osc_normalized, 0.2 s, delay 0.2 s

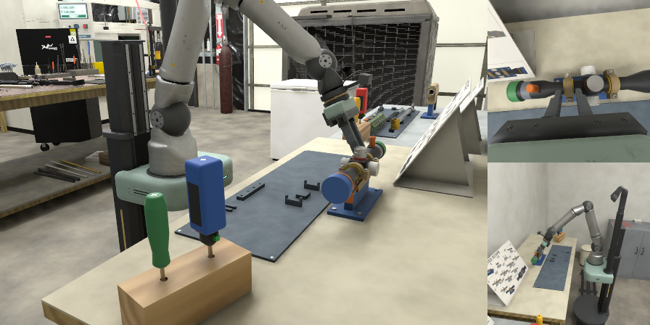R 557 96 125, 47 -1 -88, -1 -100 0, 27. Base. Camera 785 -859 378, -48 82 -30, 87 50 -2

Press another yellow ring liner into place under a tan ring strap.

[-0.002, -0.072, 0.100, 0.002, 0.034, 0.000, 0.51, 0.000, 0.000, 0.000]
